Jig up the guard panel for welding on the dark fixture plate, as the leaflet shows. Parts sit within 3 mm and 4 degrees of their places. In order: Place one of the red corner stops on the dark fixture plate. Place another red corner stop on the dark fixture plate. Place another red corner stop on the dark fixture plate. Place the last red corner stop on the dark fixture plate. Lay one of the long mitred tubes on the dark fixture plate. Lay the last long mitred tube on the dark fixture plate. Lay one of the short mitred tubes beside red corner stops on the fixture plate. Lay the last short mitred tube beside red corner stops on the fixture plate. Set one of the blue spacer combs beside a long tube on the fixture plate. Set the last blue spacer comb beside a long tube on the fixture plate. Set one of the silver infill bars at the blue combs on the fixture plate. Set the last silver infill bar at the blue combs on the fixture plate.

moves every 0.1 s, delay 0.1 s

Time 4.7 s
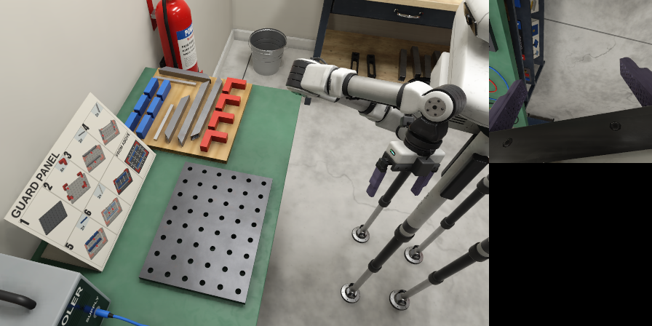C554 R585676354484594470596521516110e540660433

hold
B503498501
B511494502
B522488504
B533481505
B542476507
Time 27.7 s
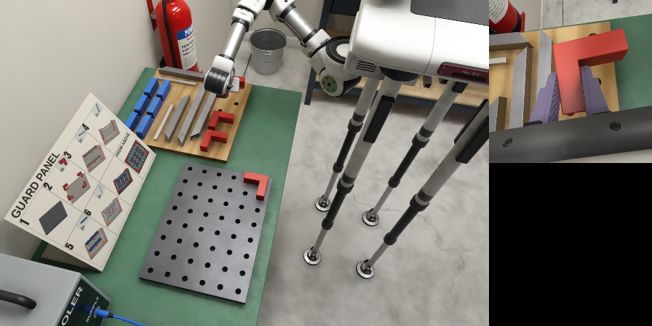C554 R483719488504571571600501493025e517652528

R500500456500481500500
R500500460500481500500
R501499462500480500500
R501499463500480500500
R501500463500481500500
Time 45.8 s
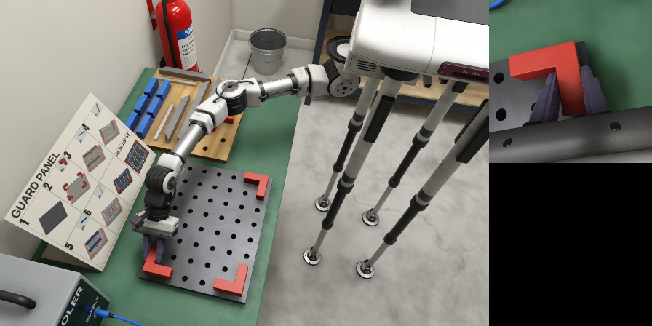C554 R435737337484573434403500523025e489699455

hold
hold
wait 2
R500492502
R501482504501500499494
R502468508
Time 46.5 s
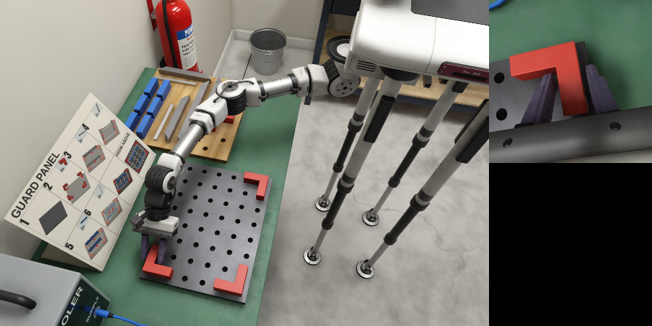C554 R435736337484573434403500523037e489698455

R504460514500500500500
R507464528500500500504
R511475542500500500500
R514487550
R515496553
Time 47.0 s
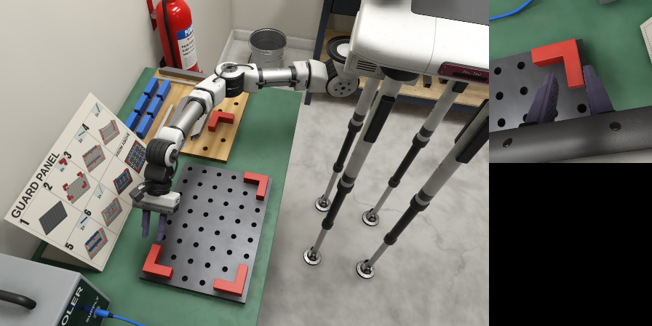C554 R438719349484574434403500524031e487689469

R515500554
R516500554501500499500
R516500554
R516500554
R516500554
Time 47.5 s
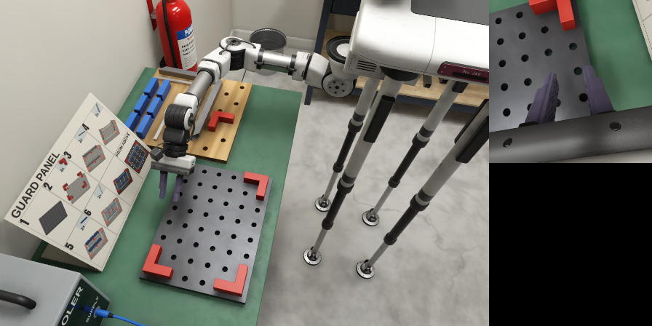C554 R447719378483574435403499524031e490689499

R516500554501500499500
R516501554
R516501554
R515500554
R515500554501499500500
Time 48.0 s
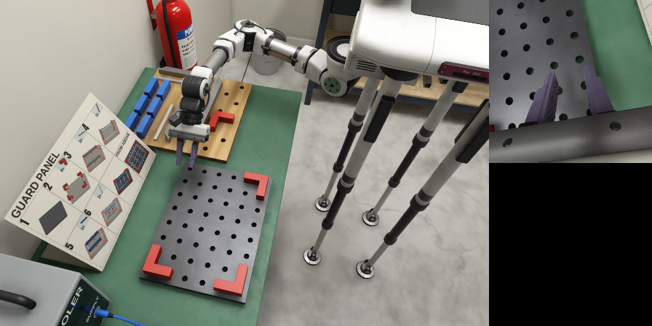C554 R455719407484575436403500524031e503691525

R516501554
R516500554501500499500
R516500554e538513532
R516500554
R516501554
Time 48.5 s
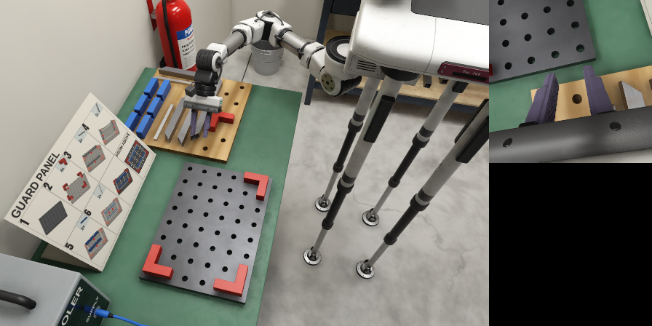C554 R464719436484576437403499525031e522696546

R515502554
R514508549
R512516541
R507520524501500500500
R502520508
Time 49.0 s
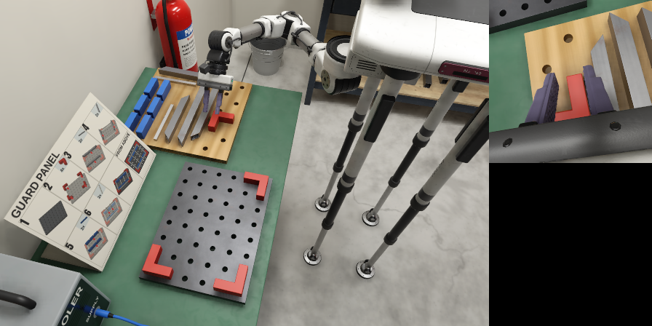C554 R471722462484576437403499525031e545704558

R500513500
hold
hold
hold
R499504498500499500500
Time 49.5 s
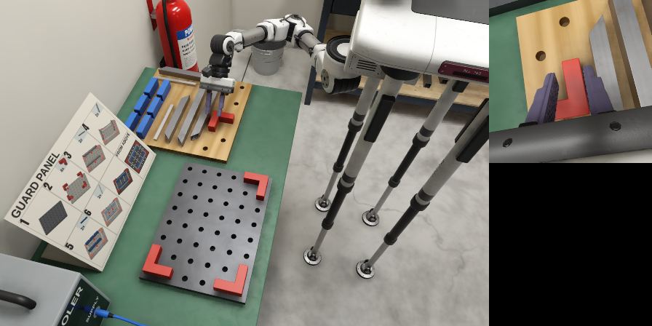C554 R472728464484577438403499525031e547707559

R499509497
R499513496500499500500
R499513496
R499513495
R499513495
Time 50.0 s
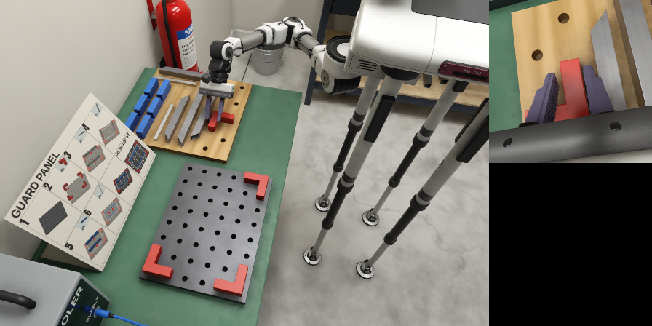C554 R471733463484577438403499523031e546709558

R499513495
R499511496
R500506498
hold
R500500500
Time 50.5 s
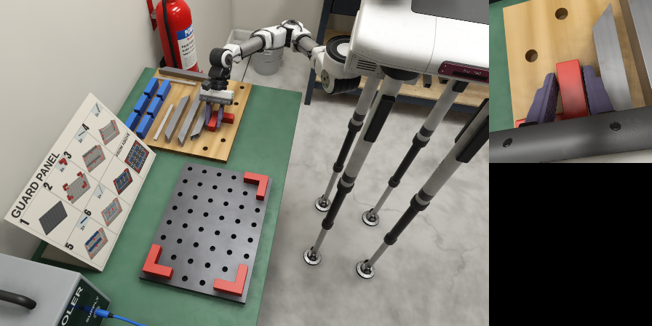C554 R471738461484577438403499523031e546712557

R500500500500500500469
hold
hold
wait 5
R500494500
R500487500
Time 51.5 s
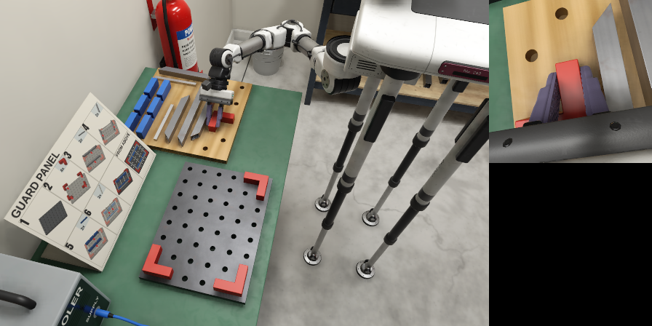C554 R471738461484577438403499523025e546712557

R500479500
R499472499
R497463492
R493459482
R487470466
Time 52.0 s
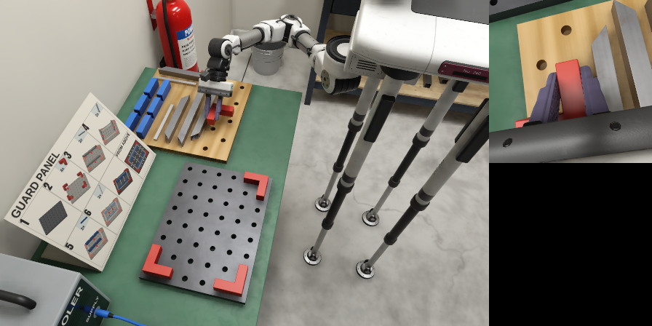C554 R471726459484577438403499523025e542705557

R483486453
R481495448500500500500
R481498447
R481499447
R481500447
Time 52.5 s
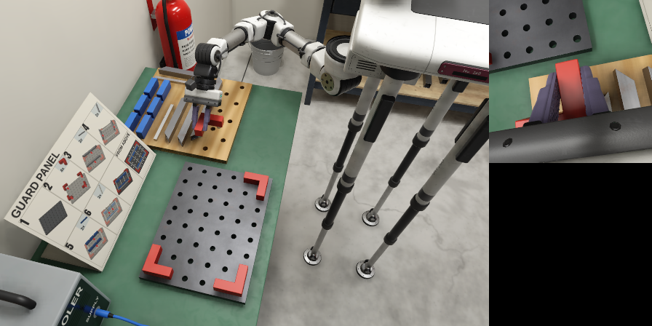C554 R462718435485577438403500523025e521695545

R481502448
R482506450
R486520459
R489531471
R494532485
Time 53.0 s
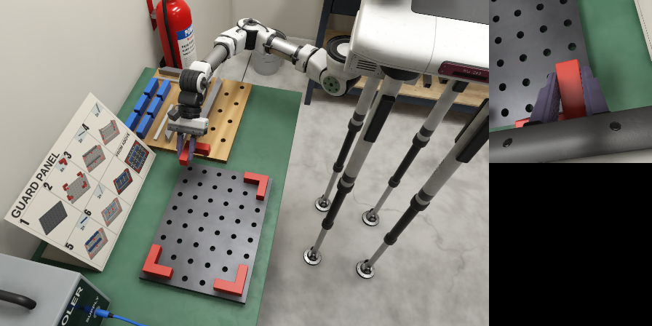C554 R453721409485577438403500523025e502691525

R498524495
R501513500
R501504501
R500501501501500499500
hold
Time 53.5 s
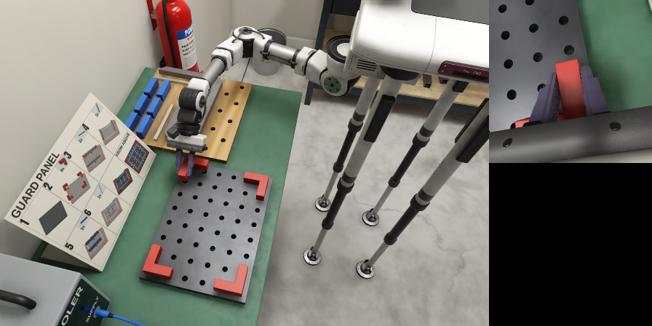C554 R451732405485576437403499523025e501696522

hold
hold
R500501500
R500503500499500500500
R500504500
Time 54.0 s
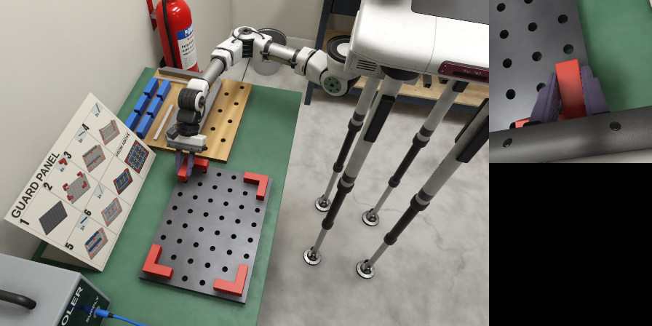C554 R451732405485577438403500523025e500696522

R501504501
R501504501
R500505501
R500505500
R500505500
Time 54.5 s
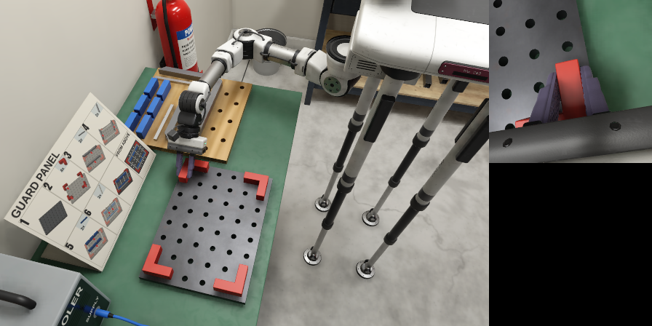C554 R451735405485576437403500523025e501698522

R500505500
R500505501
R500505501
R500504501
hold
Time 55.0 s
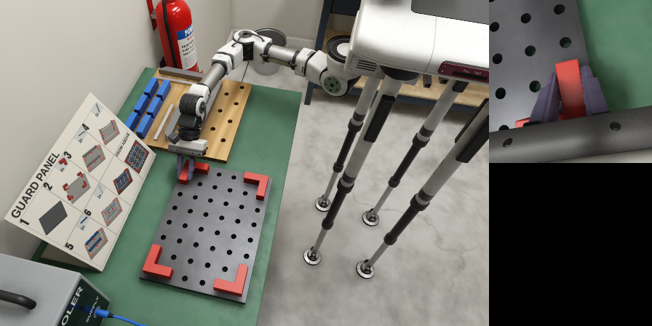C554 R451738405485576437403500523025e501700522

hold
R500501500500500500515
R500501500500500500512
hold
hold
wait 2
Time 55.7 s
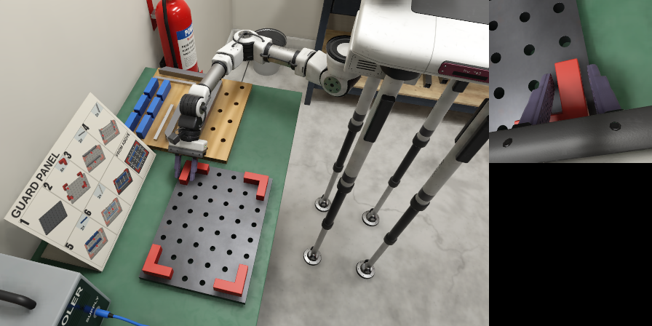C554 R451739405485576437403500523039e501700523

hold
hold
R500491502
R501481504500500500495
R502467508
R502459515
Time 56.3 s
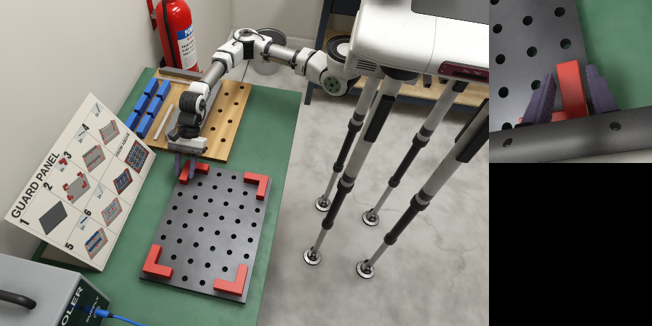C554 R451735406485576437403500523037e501698523

R505463528499500500505
R508475542498501501500e524500532
R509487550497501501500
R510496553496500500500
R511500554496500500500
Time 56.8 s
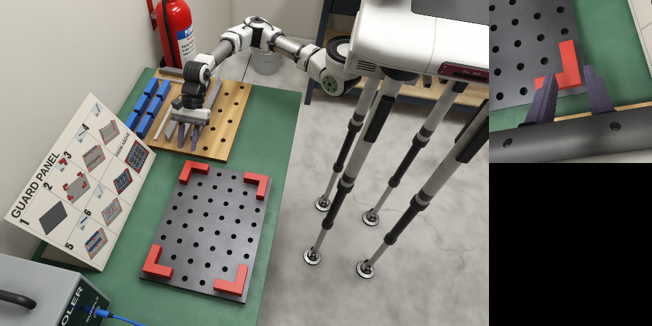C554 R455719423483575436403499524032e511695536

R511501555497500501500
R510500555497500501500
R510500554497501500500
R510501554497501500500
R511501554497500501500
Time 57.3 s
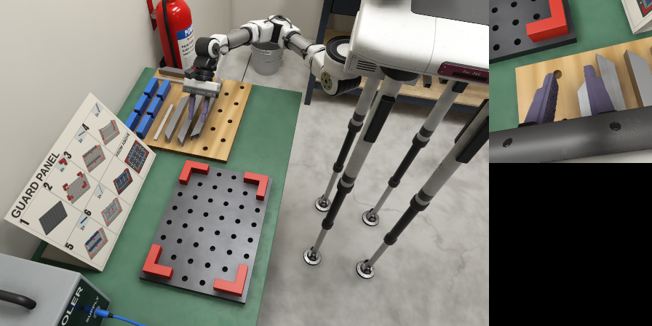C554 R460719452481570431403499526032e534704553

R511501555496500501500
R510502553497500500500
R508510548498500500500
R507519539
R504524522
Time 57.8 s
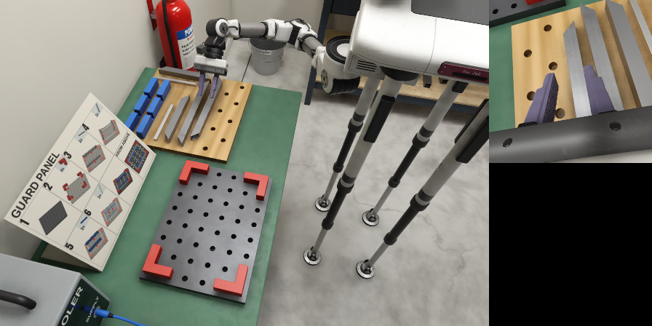C554 R465721481480566428404499526032e554714560

R501522506500500500500
R499513499
hold
R500500500
hold
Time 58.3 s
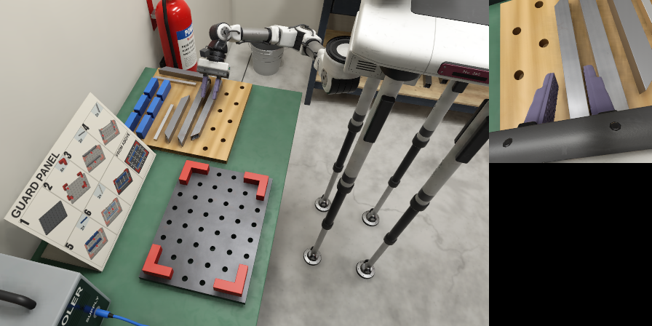C554 R466729486479565427404499526032e559719559

R500501500
R499506498
R499511496
R499515495
R498517494
R498516494
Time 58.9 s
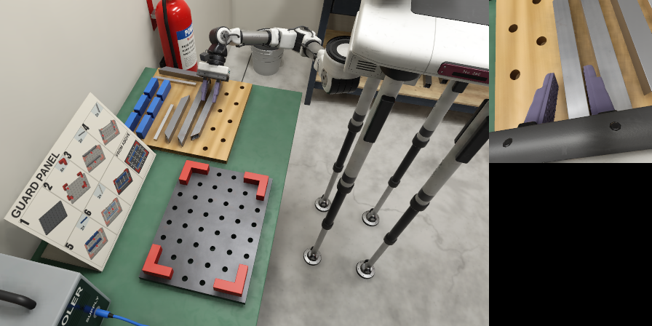C554 R466733485479566427404499526032e559721559

R499513495
R500508498
R500503500
hold
R500500500500500499468
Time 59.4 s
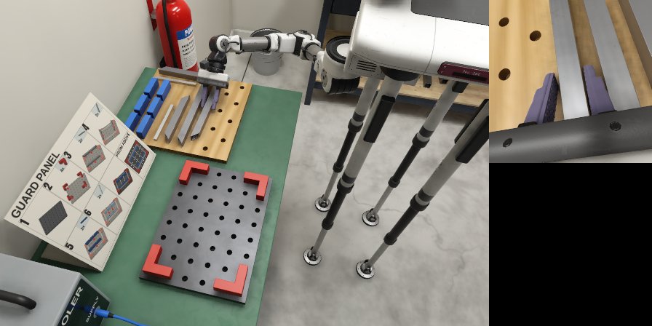C554 R465739483479566427404499526032e559724558

hold
hold
hold
hold
hold
R500491500
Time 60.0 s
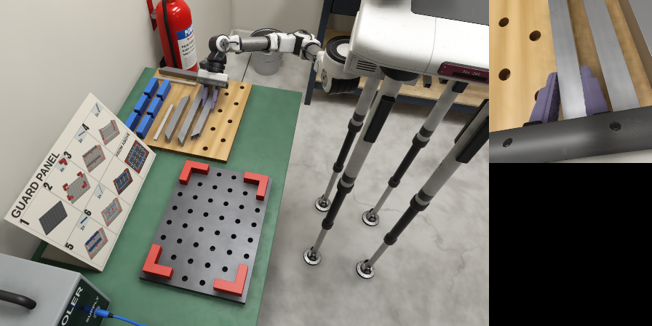C554 R465739483480566427404500527025e559724558

R500481499
R499466497
R499457493
R497462478
R495475461
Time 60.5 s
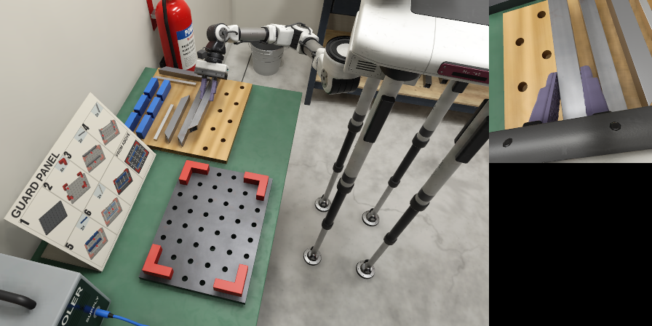C554 R465724480480566428404500527025e555717559

R493487450
R493494447
R493498447
R493499447
R493499447
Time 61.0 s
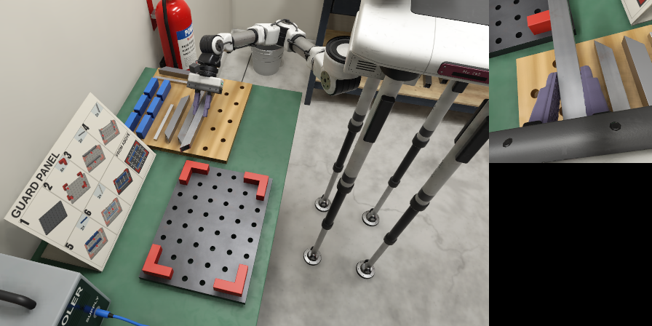C554 R461720453480566427403500526025e539710555

R493498447500499500500
R493498447
R492498447
R493499447499499500500
R493499447
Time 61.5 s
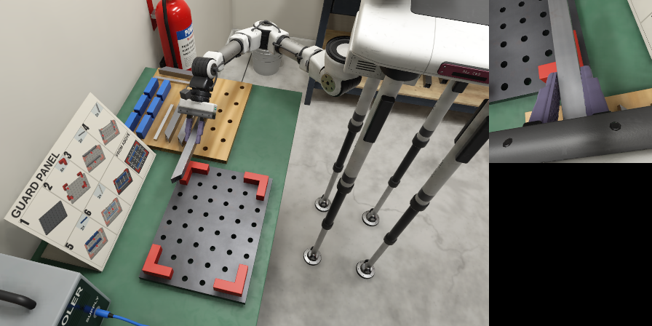C554 R457720424482566427403501525025e519703543

R492498447e467494464
R492498447
R492499447
R492499448
R493498447500499500500
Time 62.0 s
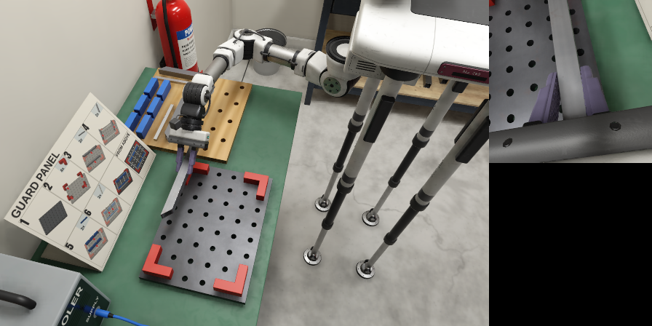C554 R454720395483566427403501524025e501699523

R493500448
R493508454
R494516463
R497519479
R498518493
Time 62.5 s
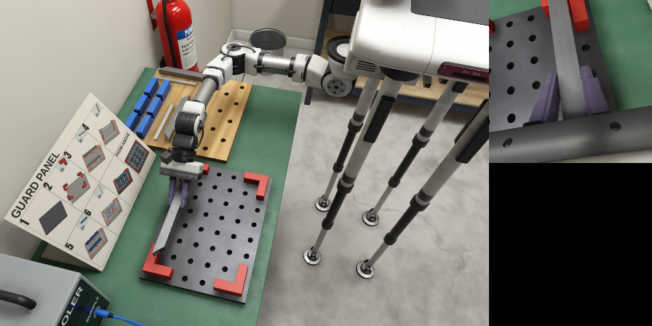C554 R451725371484566427403501523025e491697500

R499510501
R500503502
hold
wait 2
R500499500
R500501500499500501500
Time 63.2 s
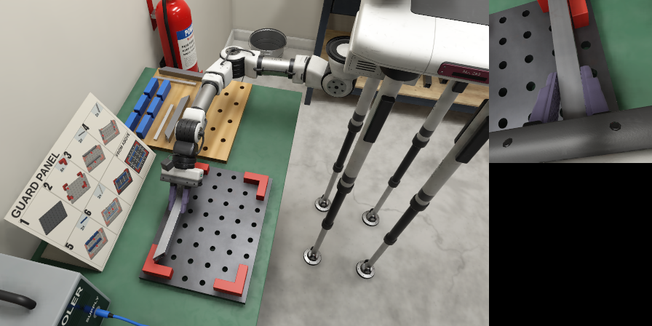C554 R450729371483566427403501523025e490700499

R501502500
R501502501499500501500
R500502501
R500503501
R500503500
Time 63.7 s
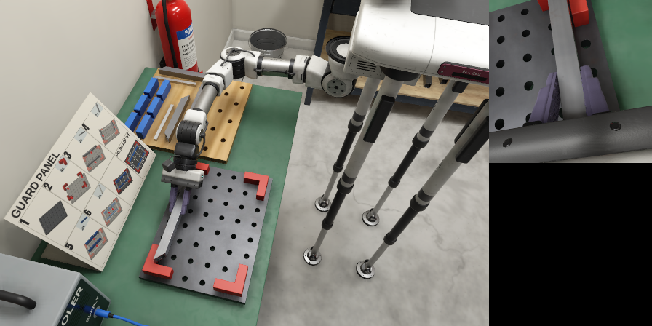C554 R450731371482565426403500523025e491701499

R501503500
R501504501
R500504501
R499504501
R499503500
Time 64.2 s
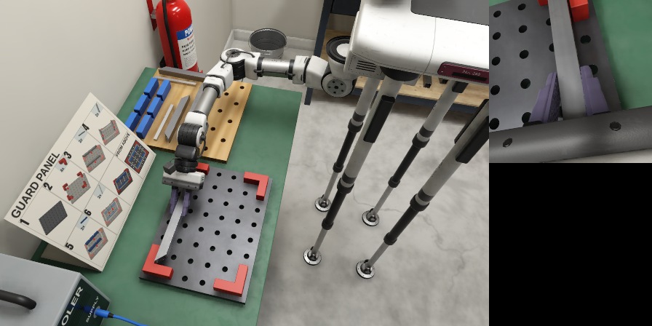C554 R450734371482565426403500523025e491702499

R500503501
R500503501
R499504501
R499504501
R500504501
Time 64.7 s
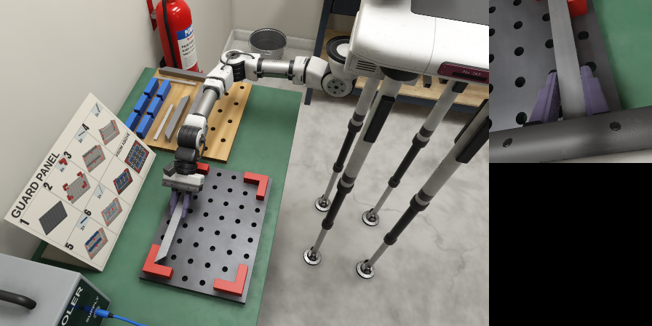C554 R450736371482565426403500523025e491704499

R500503501
R500501500
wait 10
R500500500500500500515
R500500500500500500512
hold
hold
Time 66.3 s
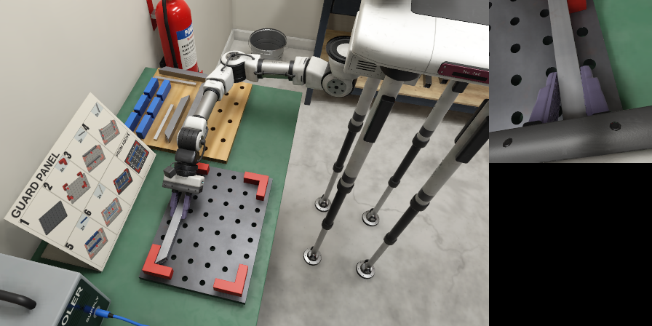C554 R450738371482565426403500523025e491705499

hold
hold
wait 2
R500492501
R500483503500500500503
R501470507
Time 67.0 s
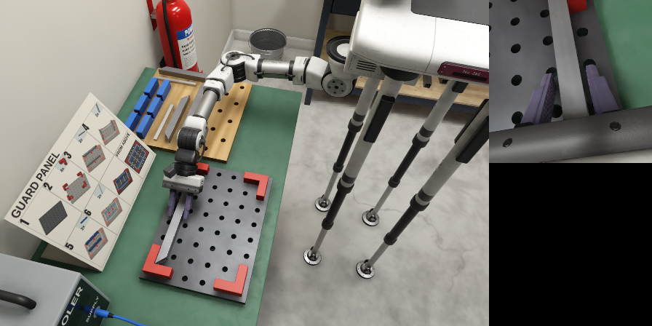C554 R450737371483565426403500523037e491704499

R501462512
R501463524
R502471536500500500495
R502483546
R502493550
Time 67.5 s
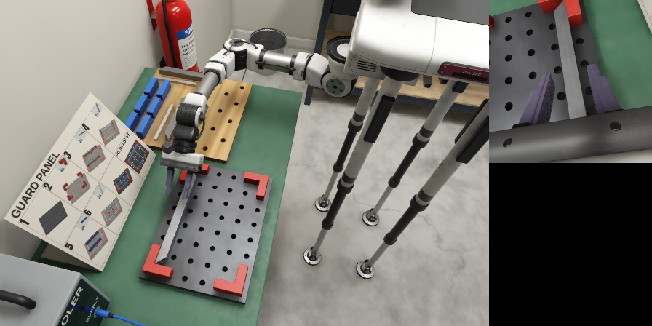C554 R450720381482565426403500523040e493697508

R501500553500500500506
R501500553
R502500553
R502501552
R502501553
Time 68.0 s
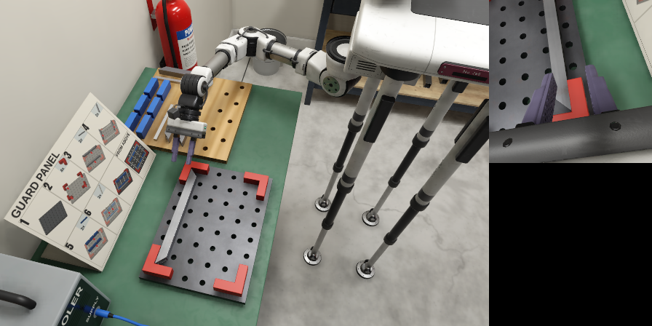C554 R451719409481565426403499524035e506700530

R502500553
R501500553
R502501552
R502501552
R502500552
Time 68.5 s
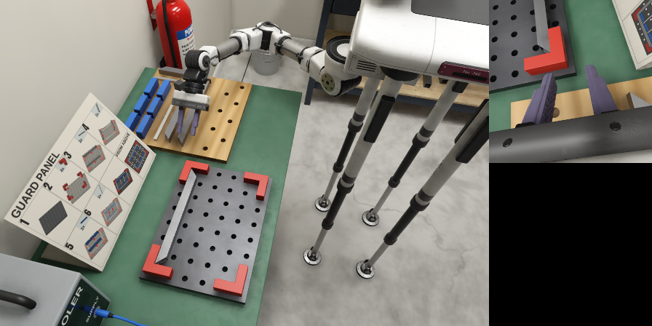C554 R452719438481565426403499524035e522706545

R501500553
R501500553
R501501553
R502503551
R501512544
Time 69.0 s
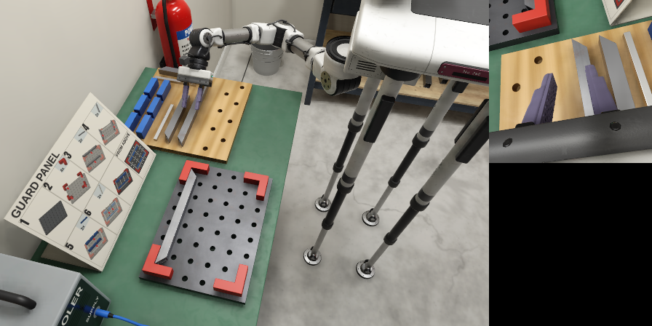C554 R453719466481565426403499524035e537710554

R500520534
R499523518
R499520505
R500512499
hold
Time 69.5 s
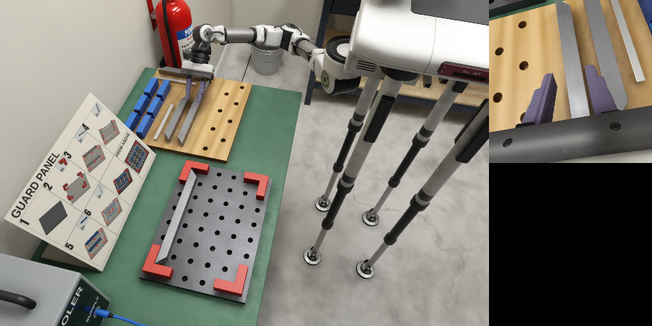C554 R453728481482565426403499524035e545716556

hold
hold
R499505498501501500500
R498511495
R498516494
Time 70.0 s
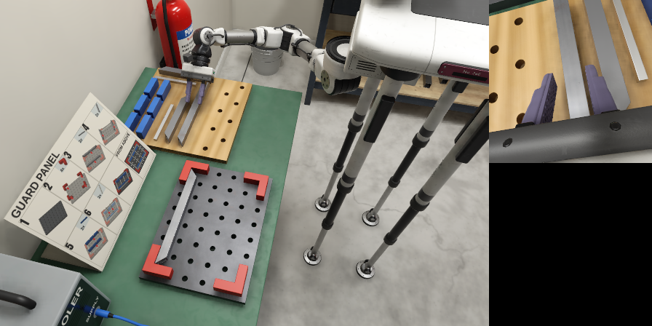C554 R453730480481566427403499525035e545717556

R498517494
R498516494
R499513495
R499508497
hold
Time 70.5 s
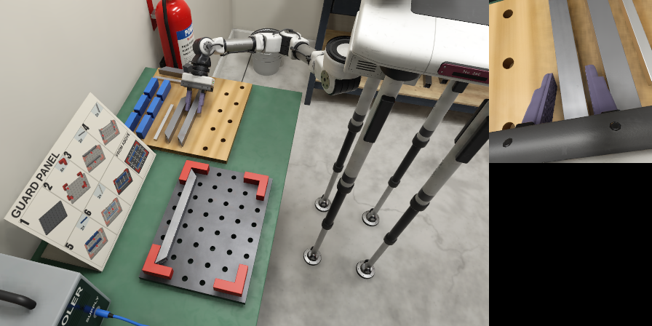C554 R452738477481566427403499525035e544721554

hold
R500500500500500500465
hold
hold
hold
hold
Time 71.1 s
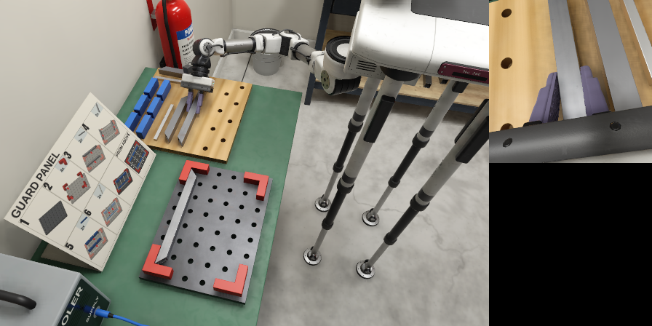C554 R452738477481566427403499525025e544721554

hold
R500491500
R500481500
R501466498
R504457493
R510462477
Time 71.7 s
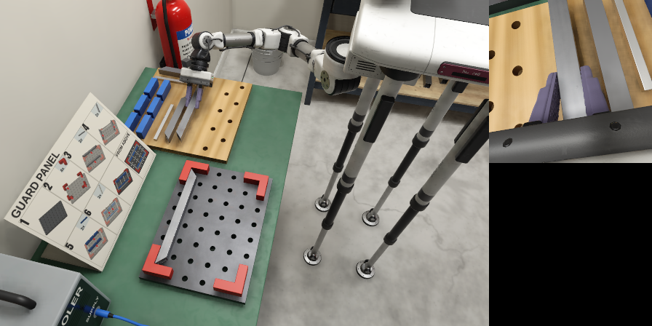C554 R452729476481566427403499525025e543717555

R515474462
R518487453
R520495451
R520498450e485497493
R520498449e481497490
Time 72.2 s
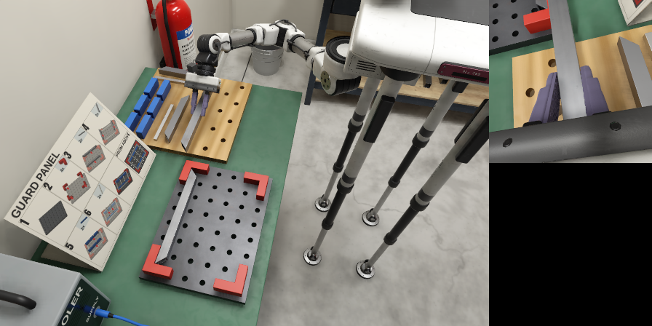C554 R461720454481566427403499525025e538710554

R520498449e479494489
R520498450e477489488
R520498450
R520498450
R520498450
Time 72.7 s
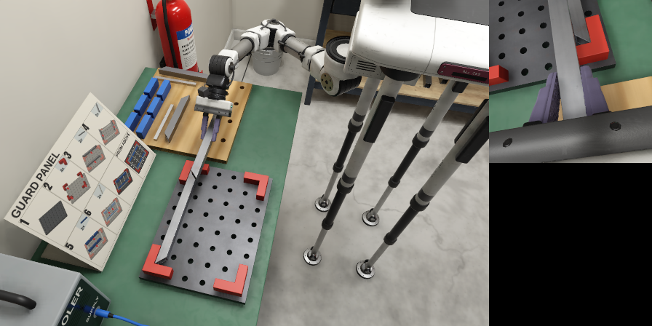C554 R471720427481566427403499525025e526705548

R520498450
R520498449
R520498449
R520498450
R519498450
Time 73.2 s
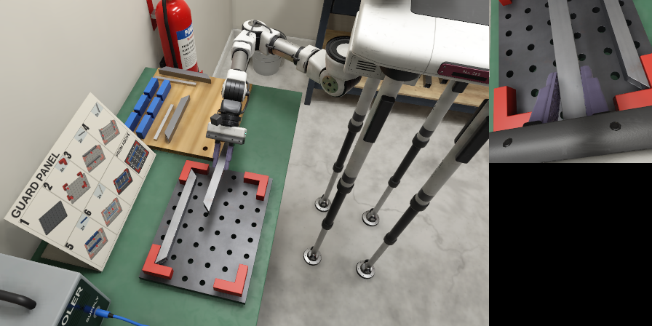C554 R482720399482566427403500524025e508697533

R519499449
R519499449
R519498449500499500500
R519499451
R517507456
